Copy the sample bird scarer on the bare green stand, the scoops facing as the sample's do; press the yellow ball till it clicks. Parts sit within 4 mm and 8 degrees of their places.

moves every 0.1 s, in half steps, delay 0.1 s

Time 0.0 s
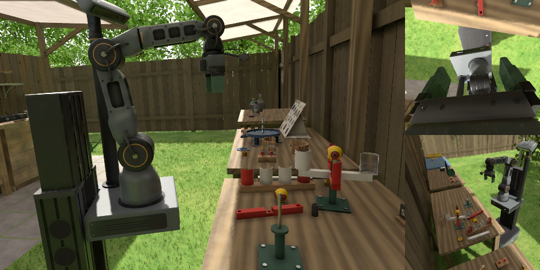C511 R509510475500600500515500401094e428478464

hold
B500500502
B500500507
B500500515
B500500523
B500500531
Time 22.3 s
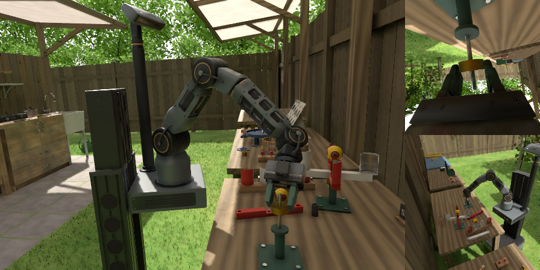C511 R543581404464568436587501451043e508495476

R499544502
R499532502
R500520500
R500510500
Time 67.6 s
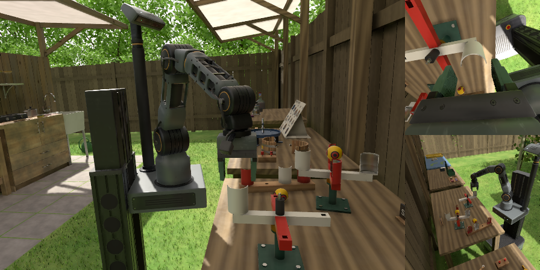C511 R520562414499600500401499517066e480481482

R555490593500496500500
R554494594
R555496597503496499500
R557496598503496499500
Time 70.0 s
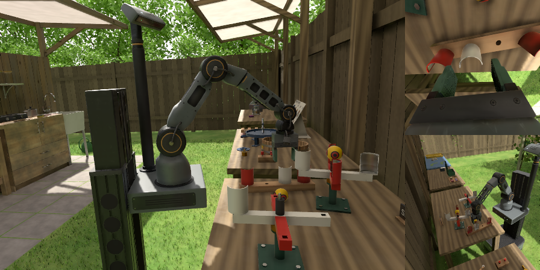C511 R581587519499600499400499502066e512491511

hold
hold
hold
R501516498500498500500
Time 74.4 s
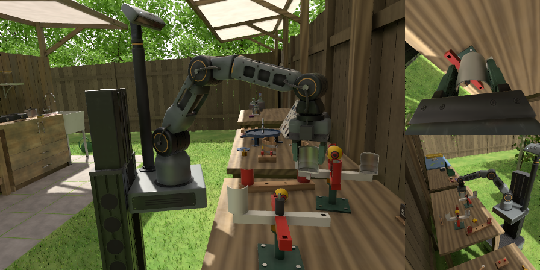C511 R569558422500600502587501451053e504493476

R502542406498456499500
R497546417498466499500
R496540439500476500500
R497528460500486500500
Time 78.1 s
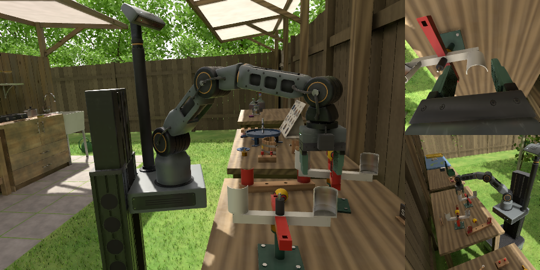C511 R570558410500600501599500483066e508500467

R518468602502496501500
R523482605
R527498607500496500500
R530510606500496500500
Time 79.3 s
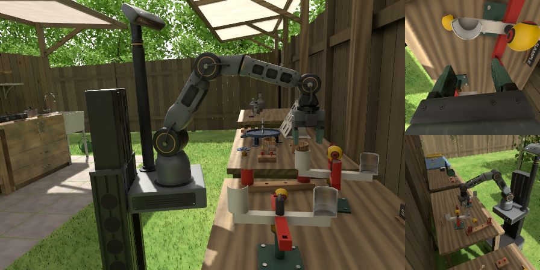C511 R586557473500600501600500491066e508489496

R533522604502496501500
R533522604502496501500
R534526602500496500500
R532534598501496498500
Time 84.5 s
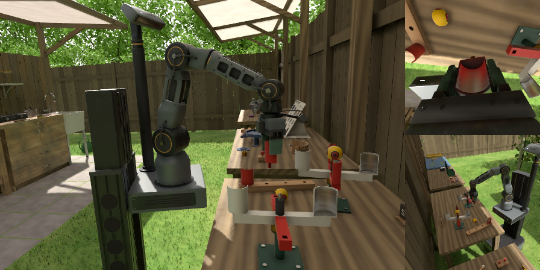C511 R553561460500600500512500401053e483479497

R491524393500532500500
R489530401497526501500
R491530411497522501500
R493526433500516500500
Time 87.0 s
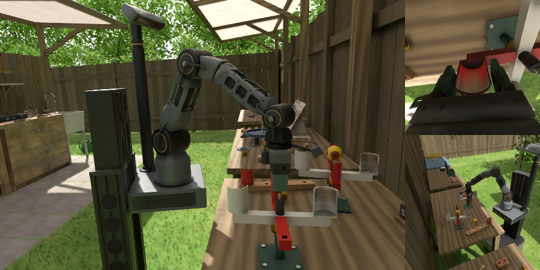C511 R550577431500600500484500401066e495486480

hold
R500482500
R500460500
R500434500500504500500
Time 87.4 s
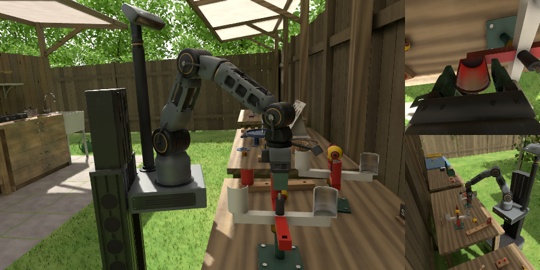C511 R550575431500600500484500401066e495486481

R500420504500508500500
R497440528500520500500
R494472554500532500500
R494498571500538500500
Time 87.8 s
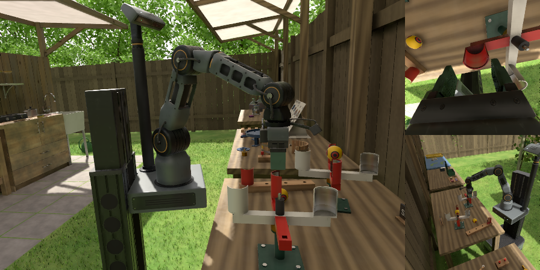C511 R550562435500600500474500404066e490483485

R493508578500538500500
R493514582500538500500
R492516584500538500500
R493516582502538501500
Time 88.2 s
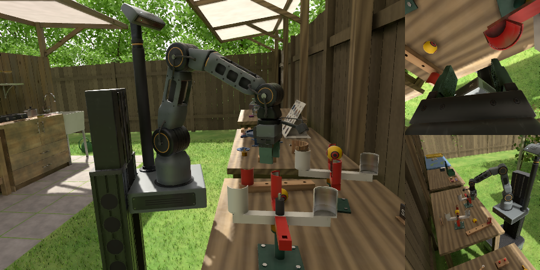C511 R548564452500600499448499415066e485480493

R491514581502538501500
R493514582500538500500
R493514582500538500500
R493516582501540498500
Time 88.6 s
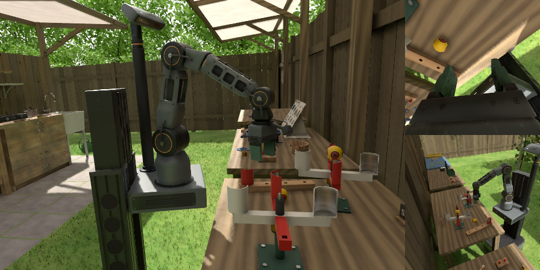C511 R547567469499600499426499432066e480478499

R491516581503540499500
R491516581502538501500
R492518584502538501500
R492524587500538500500
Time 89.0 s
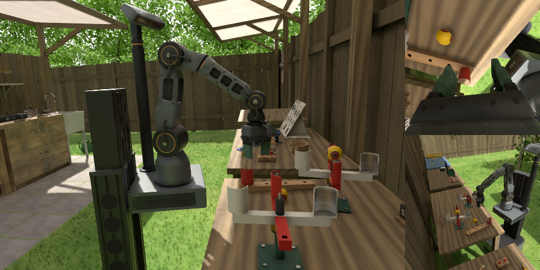C511 R545570487499600499410499456066e476477503

R492530588500538500500
R492540591500538500500
R491550593503538499500
R492556588503534499500
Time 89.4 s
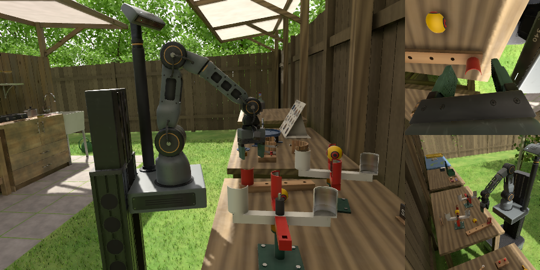C511 R543578505499600499402499482066e476477505

R493558578500528500500
R496548559500518500500
R498532538503512499500
R500516518503506499500
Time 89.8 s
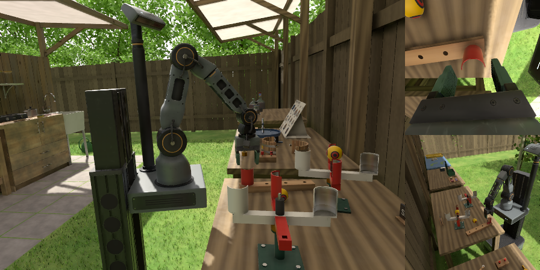C511 R542588520499600499400499500066e484478509

hold
hold
hold
R500514500
R500532500
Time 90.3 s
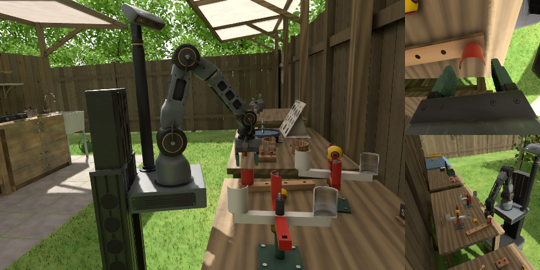C511 R542590521499600500400499502066e485479509

R500546500
R500548500500500500493
R500544500
R500536500
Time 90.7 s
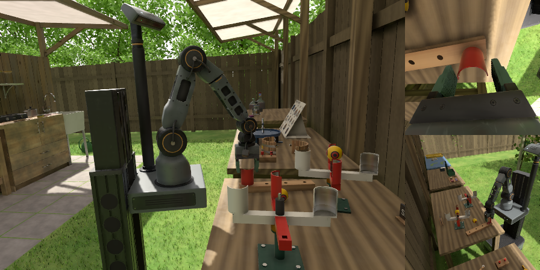C511 R542598521499600500400499502066e492481511

R500520500
hold
R500500500500500500493
hold
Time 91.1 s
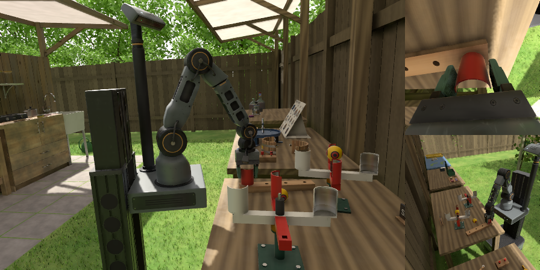C511 R542603521499600500400499502059e497483512

R500500500500500500493
hold
R500500500500500500493
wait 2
R500482500
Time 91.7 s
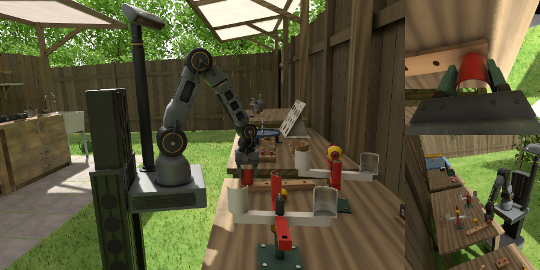C511 R542603521499600500400499502053e497483512

R501460498
R500434496500496500500
R499420488500492500500
R500424457500484500500
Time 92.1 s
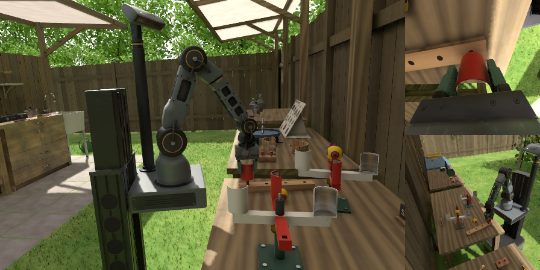C511 R542595521499600500400499501053e490480510

R498440422500476500500
R499450404499472502500
R497454399497470501500
R499454400497470501500
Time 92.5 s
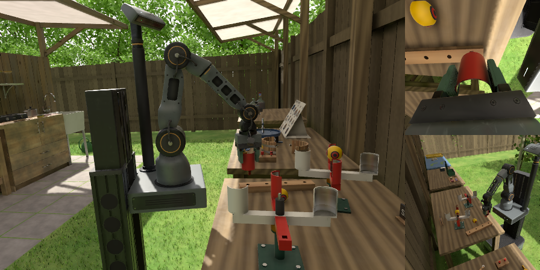C511 R542581508499600500401499485053e477477506

R499454400500470500500
R497456399500470500500
R497456399497470501500
R497454399497470501500
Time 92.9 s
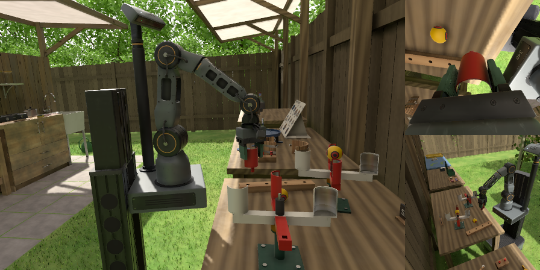C511 R541571487500600501407500464053e472477504

R499454400499470502500
R500456398500472500500
R500456398498472499500
R497456399497470501500
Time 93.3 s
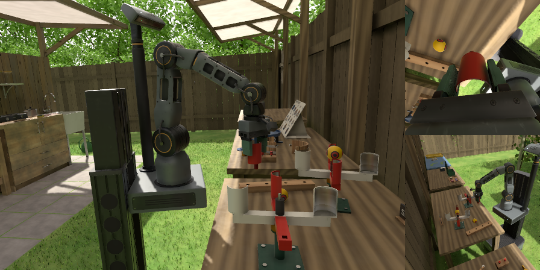C511 R540561466500600501416500445053e473477502

R497456399499470502500
R498456397500470500500
R500456398498470499500
R499456400497470501500
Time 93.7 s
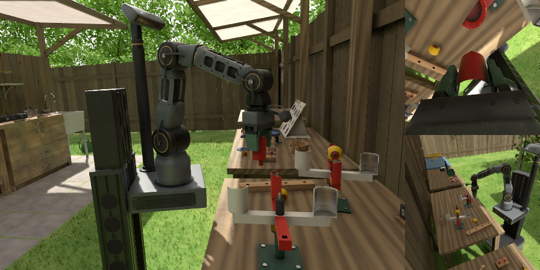C511 R540553448500600501428500431053e478478497

R499456400499470502500
R498462397500472500500
R496470396498472499500
R496490396498472499500
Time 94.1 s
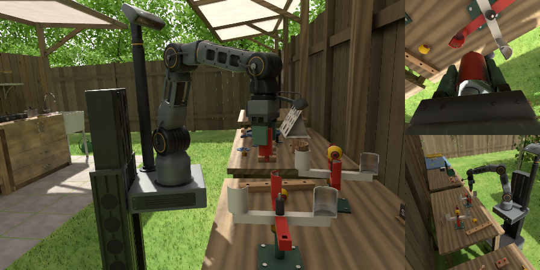C511 R539542424500600501447500415053e484481486

R498512397500472500500
R498540402500474500500
R500560411498478499500
R498574422498482499500
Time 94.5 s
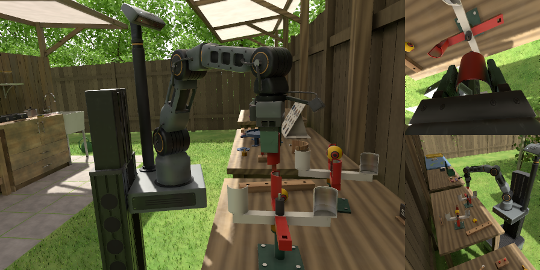C511 R538544403500600501465501406053e490488471

R499582429498486499500
R499582434497486501500
R500576441499488502500
R499558454500490500500
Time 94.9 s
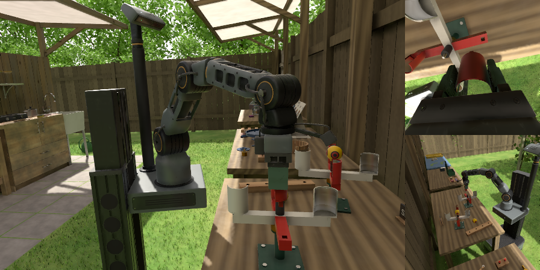C511 R538560387500600500477500403053e495499459

R500540470
R500518487498498499500
hold
hold
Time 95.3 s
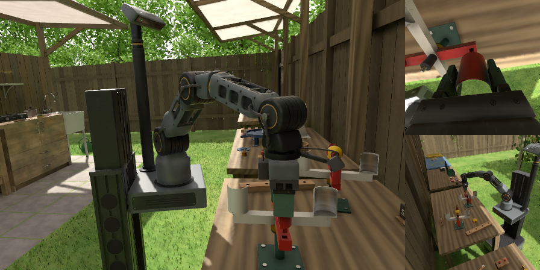C511 R537569380500600500482501402053e497506452

R500500500
R500502500
R499506502
R500512504500502500500
R500514504
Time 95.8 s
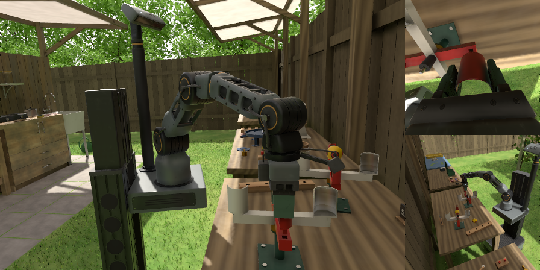C511 R537569380500600500482500402053e497506452

R499516502
R500518500
R500522500
R500522500
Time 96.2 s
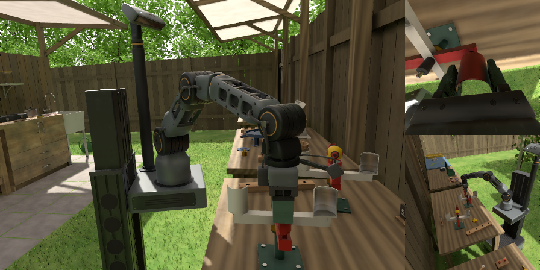C511 R537573380500600500481500402053e497506452

R500520500
R500512500
hold
hold
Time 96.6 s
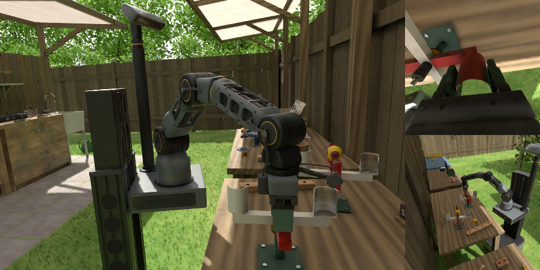C511 R537577380500600500481500402053e497507452

R500500500500500500513
hold
hold
hold
hold
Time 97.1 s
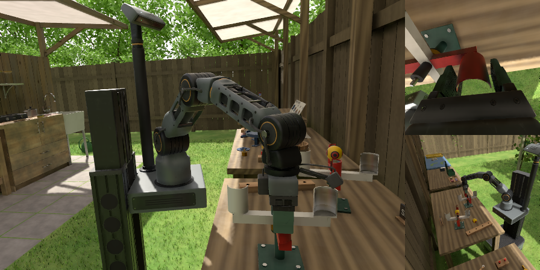C511 R537577380500600500481500402066e497507452

hold
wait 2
R500480500
R500458500
R500430500
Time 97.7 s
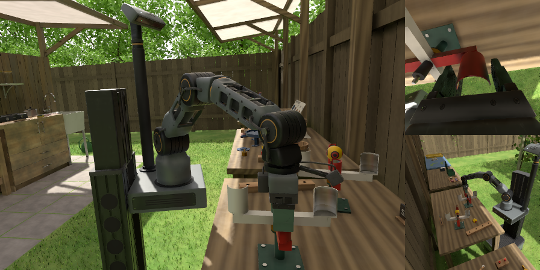C511 R537574380500600500481500402066e497506452

R501418507501500498497
R508436540499498497500
R516464581498496495500
R521486606498496495500
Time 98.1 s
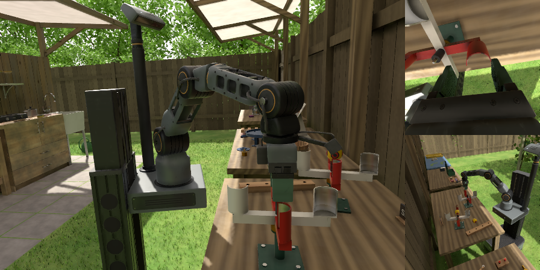C511 R538561386502600500481500402066e495501456

R521496611500496496500
R521502611500496496500
R522502611501496494500
R521502613501496494500
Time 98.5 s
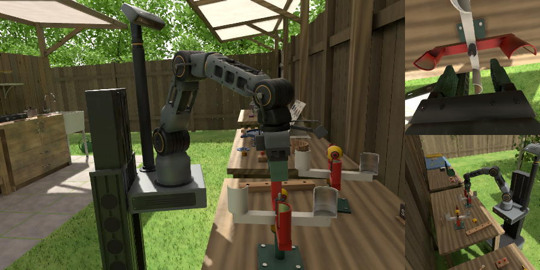C511 R543560409506600499484500401063e491488472

R522502611501496494500
R521502611500496496500
R521502611500496496500
R522502611501496494500
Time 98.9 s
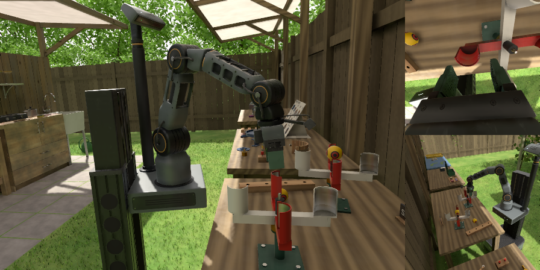C511 R548560433510600498487500401063e486482486

R522502611501496494500
R523510610501496494500
R525520606501496494500
R528538601500496496500
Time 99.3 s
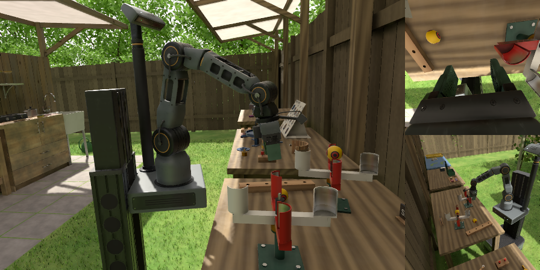C511 R552562456514599498490500401063e481478496

R530554593500496496500
R532572580500496496500
R532584567500498496500
R533592558502498496500
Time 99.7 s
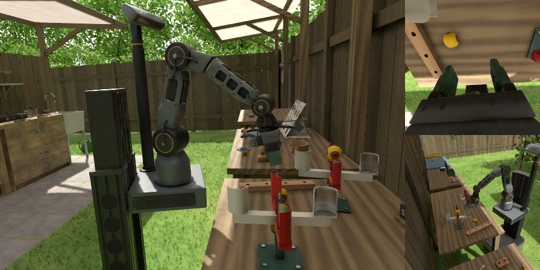C511 R559574474517598498492499400063e483478499

R531596553502498496500
R531596548
R528588545499498497500
R522568535
